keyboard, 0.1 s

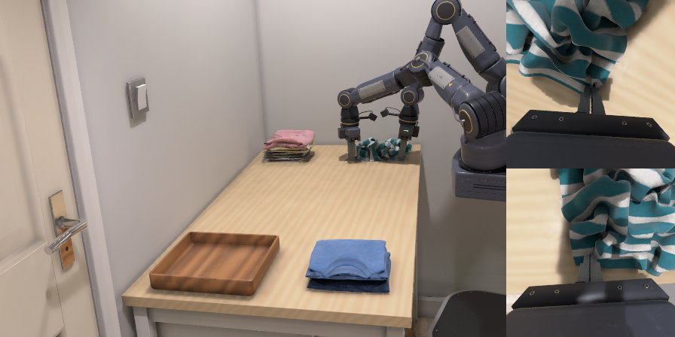R 500 618 2109, -17 98 5, 28 0 96, 1. L 319 620 2137, 0 100 0, 7 0 -100, 3. Base. Camera 634, -2 28 96, 100 8 0

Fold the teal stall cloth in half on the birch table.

R> x1 L> w1 x1
